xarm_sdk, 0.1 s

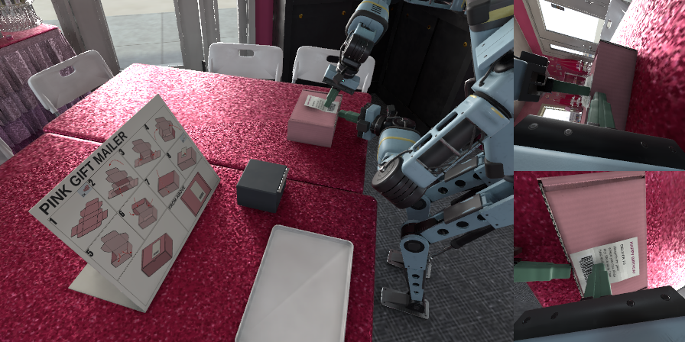R 491 -12 89, 31 4 -95, 94 12 31, 0. L 433 -8 60, 95 -31 -8, -8 2 -100, 0. Base. Camera 299 1027 669, 31 -69 -66, -91 -41 -1
right.set_servo_cartesian([490.9, -11.6, 88.6, 161.7, 0.0, 97.2])
right.set_gripper_position(0)
left.set_servo_cartesian([433.5, -7.9, 60.5, -94.9, -0.6, -107.9])
left.set_gripper_position(0)
base.move(0.0, 0.0, 0.0)

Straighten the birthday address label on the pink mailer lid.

right.set_servo_cartesian([482.2, -13.4, 80.7, 163.5, 0.2, 97.3])
right.set_gripper_position(2)
left.set_servo_cartesian([437.5, -7.8, 60.7, -95.0, -0.6, -107.8])
left.set_gripper_position(1)
